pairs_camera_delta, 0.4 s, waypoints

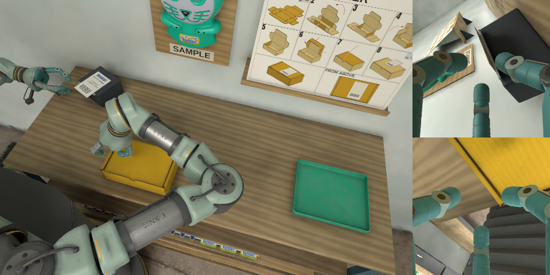R -288 29 855, -42 37 83, 8 92 -38, 47, tips 0 -32 147, 27 16 147, -27 16 146. L -527 -193 1054, 97 25 -3, -11 53 84, 32, tips 0 25 147, 21 -12 146, -21 -12 146. Base. Camera 884, 4 -54 -84

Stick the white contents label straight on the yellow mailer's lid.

R: position x=+1 y=+0 z=+0 thumb thumb_x=+0 thumb_y=+0 thumb_z=+0 index index_x=+0 index_y=+0 index_z=+0 middle middle_x=+0 middle_y=+0 middle_z=+0 | L: position x=+51 y=+15 z=+0 rotation rx=-0.3 ry=+1.0 rz=-0.6 grip=+1 thumb thumb_x=+0 thumb_y=-1 thumb_z=-1 index index_x=+0 index_y=+0 index_z=+0 middle middle_x=+0 middle_y=+0 middle_z=+0 | base forward=+0 left=+0 turn_left=+0.0
